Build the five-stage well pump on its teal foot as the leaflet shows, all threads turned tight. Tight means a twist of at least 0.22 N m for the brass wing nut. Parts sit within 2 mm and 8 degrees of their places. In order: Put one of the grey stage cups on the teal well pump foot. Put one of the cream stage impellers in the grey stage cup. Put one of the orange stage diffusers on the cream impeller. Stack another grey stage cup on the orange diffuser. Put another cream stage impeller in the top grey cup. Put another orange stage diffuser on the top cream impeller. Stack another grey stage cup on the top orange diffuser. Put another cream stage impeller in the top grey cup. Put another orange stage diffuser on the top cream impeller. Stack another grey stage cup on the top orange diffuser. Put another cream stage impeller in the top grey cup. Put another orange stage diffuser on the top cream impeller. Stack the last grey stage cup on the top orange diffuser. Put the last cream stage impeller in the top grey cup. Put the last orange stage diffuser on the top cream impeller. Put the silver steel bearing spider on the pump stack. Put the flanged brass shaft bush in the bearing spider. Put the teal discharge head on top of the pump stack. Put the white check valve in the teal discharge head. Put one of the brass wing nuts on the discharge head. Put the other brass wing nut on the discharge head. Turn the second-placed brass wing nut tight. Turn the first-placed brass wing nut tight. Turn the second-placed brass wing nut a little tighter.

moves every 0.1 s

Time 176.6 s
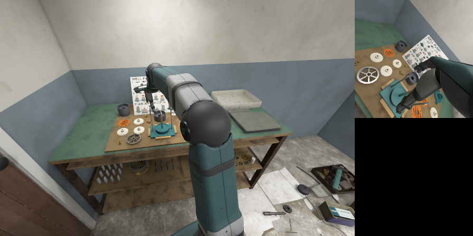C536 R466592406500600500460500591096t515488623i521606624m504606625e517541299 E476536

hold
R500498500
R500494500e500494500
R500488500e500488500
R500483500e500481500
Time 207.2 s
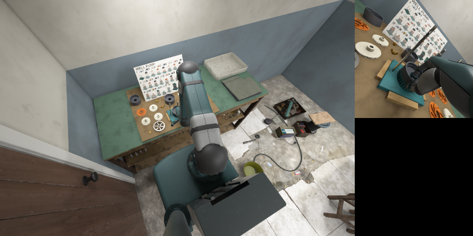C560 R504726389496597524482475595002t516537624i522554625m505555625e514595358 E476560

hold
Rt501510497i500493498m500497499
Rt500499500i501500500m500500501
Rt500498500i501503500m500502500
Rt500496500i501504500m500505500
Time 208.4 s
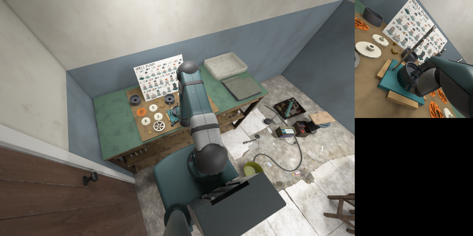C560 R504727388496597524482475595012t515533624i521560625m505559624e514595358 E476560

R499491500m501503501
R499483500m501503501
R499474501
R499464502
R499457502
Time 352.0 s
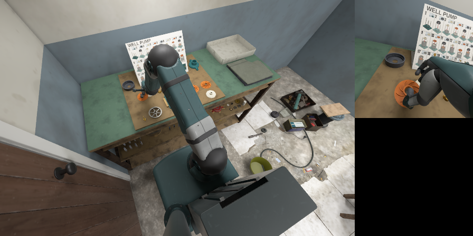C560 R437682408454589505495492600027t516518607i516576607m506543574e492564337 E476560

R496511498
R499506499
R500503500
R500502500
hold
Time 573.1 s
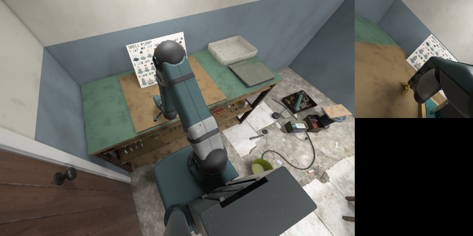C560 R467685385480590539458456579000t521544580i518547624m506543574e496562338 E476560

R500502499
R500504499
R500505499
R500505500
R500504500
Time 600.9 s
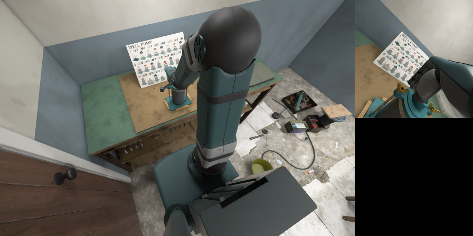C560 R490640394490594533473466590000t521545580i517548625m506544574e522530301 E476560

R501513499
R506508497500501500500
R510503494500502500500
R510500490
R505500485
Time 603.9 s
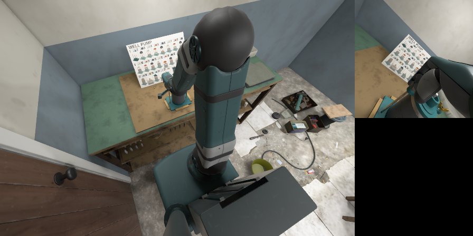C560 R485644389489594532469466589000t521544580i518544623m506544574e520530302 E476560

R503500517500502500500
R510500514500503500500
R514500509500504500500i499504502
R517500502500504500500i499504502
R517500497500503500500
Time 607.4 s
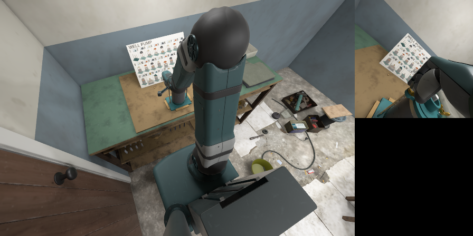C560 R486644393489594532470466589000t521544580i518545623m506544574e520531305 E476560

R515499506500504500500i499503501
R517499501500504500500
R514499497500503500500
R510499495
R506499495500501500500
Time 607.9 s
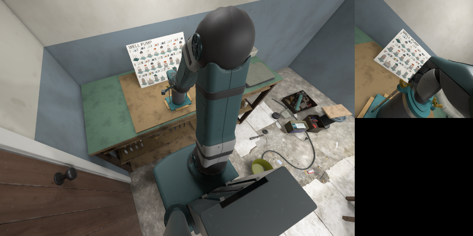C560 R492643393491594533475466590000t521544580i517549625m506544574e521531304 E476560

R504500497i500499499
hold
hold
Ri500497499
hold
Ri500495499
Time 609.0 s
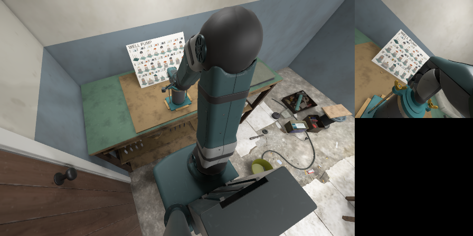C560 R493640394491594533475466591000t521544580i518543623m506544574e523529299 E476560

R529466505500507500500i499504502
R537476508500509500500i499505502
R541490509500510500500i499504502
R538509508500509500500
R532520507500507499500
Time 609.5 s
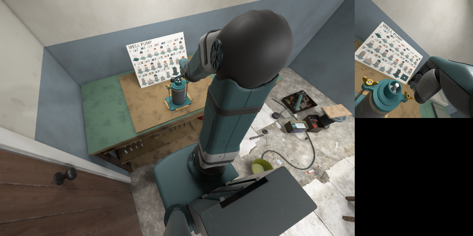C560 R511630398495594534489466593000t521544580i517547624m506544574e527527292 E476560

R520522504500504499500
R510516501
R504509500
R502504500
R501502500
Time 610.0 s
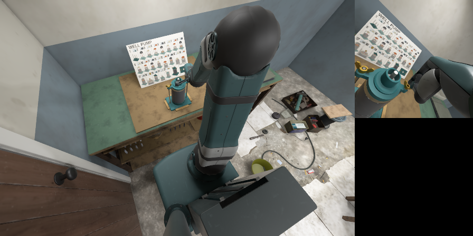C560 R516637399498594534493466594000t521544580i517547624m506544574e527529299 E476560

hold
hold
hold
R500506500
R500513500
R500515500
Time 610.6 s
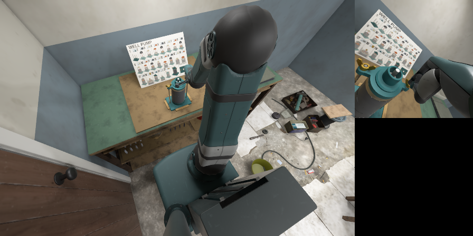C560 R516640399498594534493466594000t521544580i517547624m506544574e527529301 E476560

R499512501
R495507505
R492503511500499500500
R493501516500499500500
R498500517
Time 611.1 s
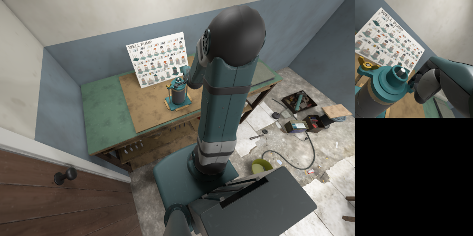C560 R514643402497594534491466594000t521544580i518545624m506544574e526532307 E476560

R505500516500502500500
R511500514501503500500i499504501
R515500508501503500500
R517500502500504500500i499504501
R517500495500504500500
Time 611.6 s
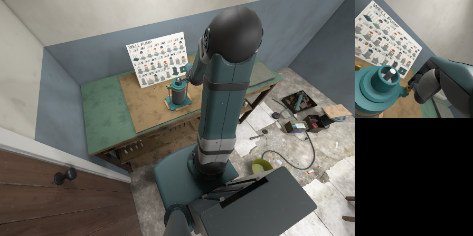C560 R519643408498594534496466594000t521544580i518546624m506544574e528533310 E476560

R514500489500503500500
R509500484i499505502
R503500482
R496500483500499500500
R490500486500497500500
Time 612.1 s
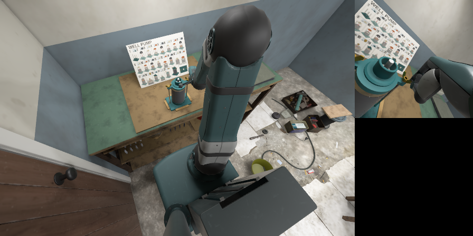C560 R522643401499594535498465594000t521544580i516553626m506544574e528531306 E476560

R486500491500496500500i500498499
R483500497500496500500
R481501504500496500500i501497499
R484501510499497500500i500501500
R490500515i500502501
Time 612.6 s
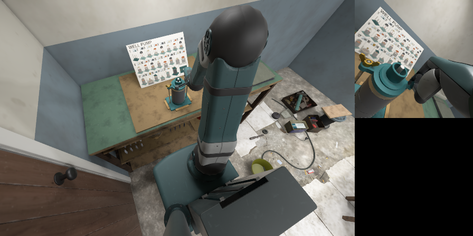C560 R515644400497594534492466594000t521544580i518546624m506544574e527531306 E476560

R496499517
R503500517501501500500i499503501
R509500515501502500500i499504501
R514500510500503500500i499505502
R516500504500504500500
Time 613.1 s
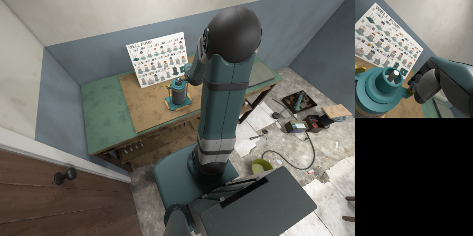C560 R517643407498594534494466594000t521544580i518545624m506544574e527533310 E476560

R517500496500504500500
R515500491500503500500i499505501
R510500486
R505501483
R498500483
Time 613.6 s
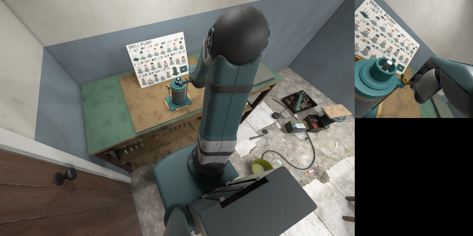C560 R523643404499594534498466594000t521544580i517550625m506544574e529532307 E476560

R492500485500498500500i500501500
R487500489500497500500
R484501494500496500500i499500500
R482500502500496500500i500501500
R484500509500496500500
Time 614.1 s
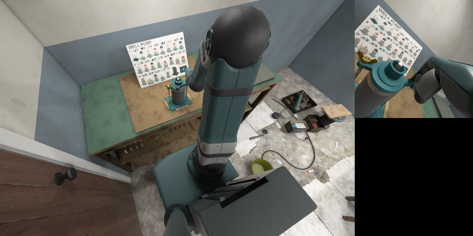C560 R517644399498594534493466594000t521544580i517548624m506544574e527531305 E476560

R488500514
R494500517
R501500517500501500500i499504501
R507500516500502500500
R513500511500503500500
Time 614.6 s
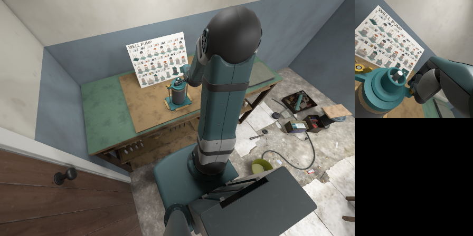C560 R515644406497594534493466594000t521544580i518545623m506544574e527533310 E476560

R516500506500504500500
R517500499500504500500i499505501
R516500493500503500500i499506501
R512500487500502500500i499506501
R507500483i499506501
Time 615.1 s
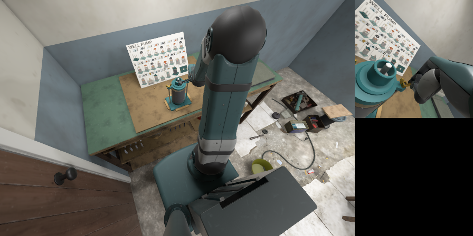C560 R522644405499594534498466594000t521544580i517548625m506544574e528532309 E476560

R500501482i499506501
R494500484500498500500
R488500488500497500500i499502500
R485500493500496500500
R482500500500496500500i500500499
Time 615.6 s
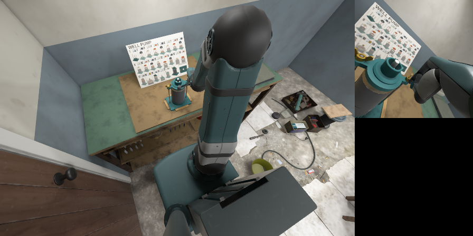C560 R520644399498594534496466594000t521544580i517552626m506544574e527531305 E476560

R482501506500496500500i500501500
R486501512500497500500
R492500516
R499500518500500500500i499504501
R505500517500501500500
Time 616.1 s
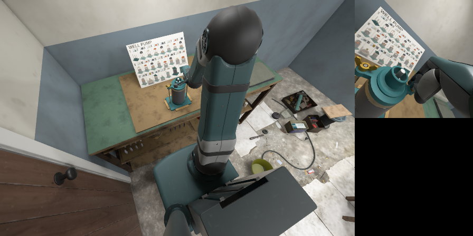C560 R514644404497594534492466594000t521544580i518546624m506544574e526532309 E476560

R511500513500503500500
R515500507500504500500
R517499501500504500500
R517500495500503500500i499506501
R513500489500503500500i499506501
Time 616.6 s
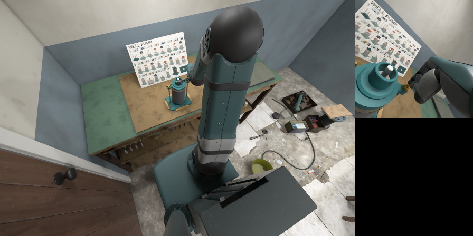C560 R521644407499594534497466594000t521544580i517547624m506544574e528533310 E476560

R509500484i499507501
R502500482500500500500i499506501
R496500483i499505501
R489501487500497500500i500502500
R485501491500496500500i500500499
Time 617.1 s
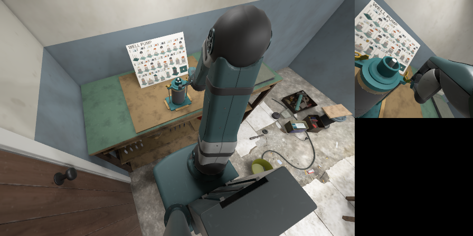C560 R521644399499594534497466594000t521544580i516553626m506544574e528531306 E476560

R483500498500496500500
R481500505500496500500i500500499
R486499511i500501500
R492498514i499504501
R498499515i499505501
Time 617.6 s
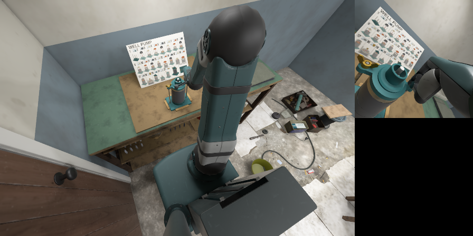C560 R515644402497594534492466594000t521544580i518546624m506544574e526532307 E476560

R502499515i499505501
R505499512500501500500i499505501
R506499509
R505499506500501500500i499508502
R504499504
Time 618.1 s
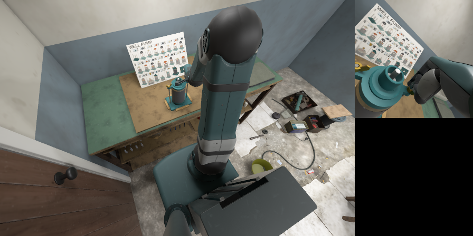C560 R516644406498594534493466594000t520543580i518542622m506544574e527532310 E476560

Ri498510503
Ri498511503
R503499503i498512503
Ri498513503
Ri497513503
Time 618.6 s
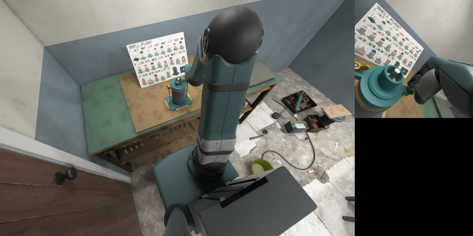C560 R517644406498594533493466594000t520543581i518543623m506544574e527532310 E476560

Ri497514503
R505499504501501500500i497515504
R507499504i497516504
R507499504i497517504
R506499504
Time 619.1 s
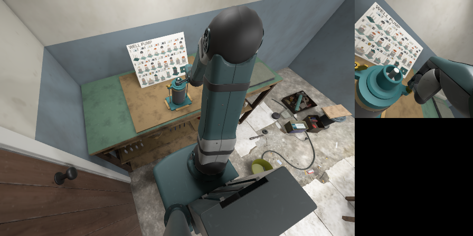C560 R518643406498594534494466594000t521543580i518543623m506544574e528532310 E476560

Ri497517504
hold
hold
R507499504500501500500
R509499503
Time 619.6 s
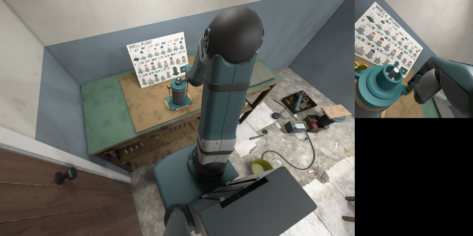C560 R518643406498594534495466594000t521544580i518543623m506544574e528532310 E476560

R509499503501502500500i497517504
R508500503501501500500i496517504
Ri496517503
Ri496517503
Ri496517503
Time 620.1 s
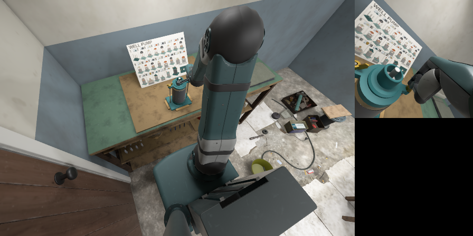C560 R519643406498594534496466594000t521544580i518545624m506544574e528532310 E476560

hold
Ri496517503
R507500502500501500500i496517503
R509500502
R510500501i496517503
R509500500i496517503
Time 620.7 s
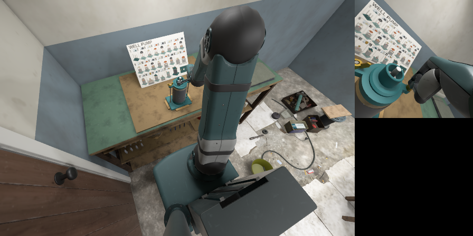C560 R520643406499594534496466594000t521544580i517548625m506544574e529532309 E476560

R508500500500501500500
hold
hold
Ri497514502
R507499501i497514502
Ri497514502
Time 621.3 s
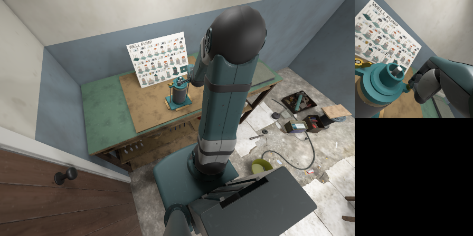C560 R520643405498594534497466594000t521544580i517550625m506544574e529532309 E476560

Ri497514502
Ri497514502
R508500501i497513502
hold
R508500501
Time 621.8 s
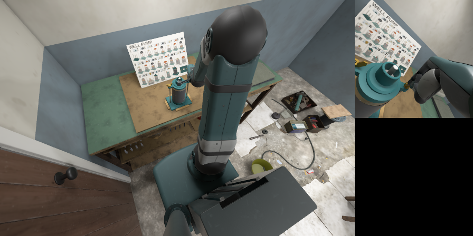C560 R521643405498594534497466594000t521544580i517548625m506544574e529532309 E476560

Ri496515502
hold
Ri496515502
Ri496515502
hold
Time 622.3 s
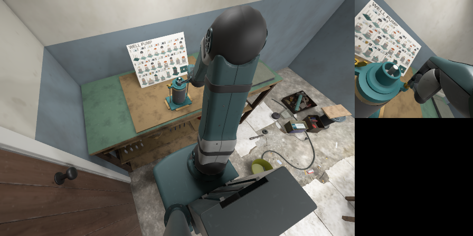C560 R521643405499594534497466594000t521544580i517548625m506544574e529532309 E476560

R507498503
R507491503
R502482501501499500500
R490475497501497500500
R474472491500494500500i499500500
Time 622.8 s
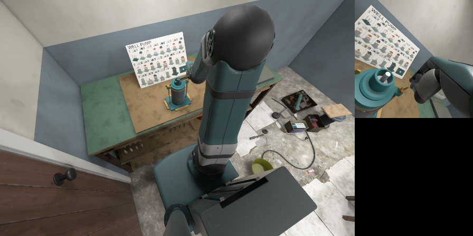C560 R517636404497594534494466594000t521544580i516558627m506544574e527530303 E476560

R462472487500491499500i501492498
R458479485500490500500i501491498
R456491485500489500500i501493498
R455505486500489500500
R459518487500491500500
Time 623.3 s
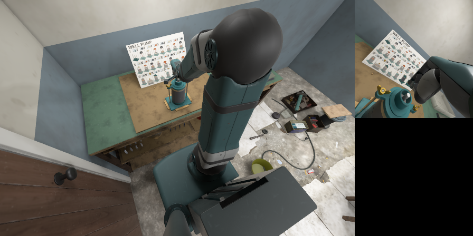C560 R496630397493594534477465591000t521544580i517547624m506544574e525527294 E476560

R470523490499493501500
R484519495
R493512498
R497507499
R499504499
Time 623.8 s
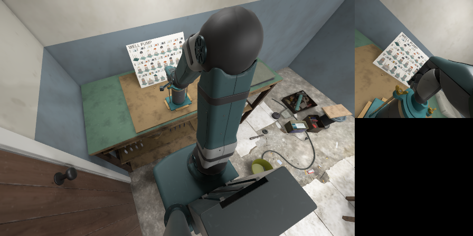C560 R490638394490594532473466590000t521544580i517547624m506544574e522529300 E476560

R500502500
R500501500
hold
hold
R500506500
R501511500
